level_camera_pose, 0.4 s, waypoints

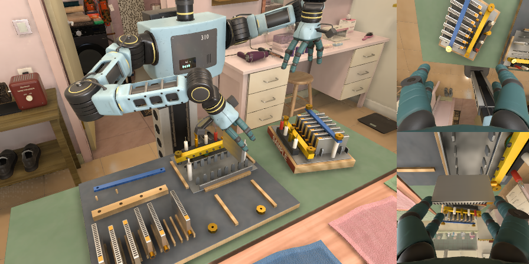R 106 452 661, 50 83 24, -44 1 90, 103, tips 19 -59 131, 19 60 131, -19 45 133, -19 -46 133. L 343 315 875, 0 100 0, -85 0 -53, 112, tips 19 66 131, 19 -66 131, -19 -66 131, -19 66 131. Base. Camera 607, -2 56 83, 100 3 0
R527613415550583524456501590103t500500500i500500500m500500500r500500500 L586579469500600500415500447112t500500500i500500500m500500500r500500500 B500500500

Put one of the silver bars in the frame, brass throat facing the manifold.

R531617422551583524456500590088t499508502i500486503m500501500r500499500 B501499500
